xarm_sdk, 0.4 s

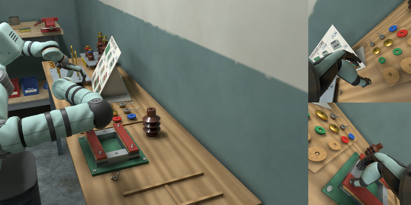R 460 62 878, 0 0 -100, 100 0 0, 37, tips 12 14 105, 18 63 105, 4 64 106. L 453 364 951, 0 0 -100, -97 -25 0, 53, tips 13 -7 104, 17 -72 105, 3 -72 105. Base. Camera 250 -1147 1493, 34 85 -40, 93 -37 -2
right.set_servo_cartesian([460.2, 62.1, 877.9, -180.0, 0.2, 90.0])
right.set_gripper_position(391)
right.move_thumb(12.4, 13.8, 104.7)
right.move_index(18.1, 63.1, 105.4)
right.move_middle(3.5, 63.9, 105.7)
left.set_servo_cartesian([453.4, 364.5, 951.3, -179.8, -0.1, -75.6])
left.set_gripper_position(554)
left.move_thumb(12.8, -6.7, 104.5)
left.move_index(17.3, -72.0, 105.3)
left.move_middle(3.1, -71.7, 105.3)
base.move(0.0, 0.0, 0.0)

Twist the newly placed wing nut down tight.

right.set_servo_cartesian([487.4, 49.4, 877.2, -180.2, 0.2, 90.1])
right.set_gripper_position(371)
right.move_thumb(12.7, 16.6, 104.8)
right.move_index(18.1, 63.2, 105.4)
right.move_middle(3.6, 64.1, 105.6)
left.set_servo_cartesian([453.0, 365.1, 950.9, -179.8, 0.0, -75.6])
left.set_gripper_position(558)
left.move_thumb(12.9, -6.5, 104.5)
left.move_index(17.3, -72.2, 105.3)
left.move_middle(3.1, -71.9, 105.4)
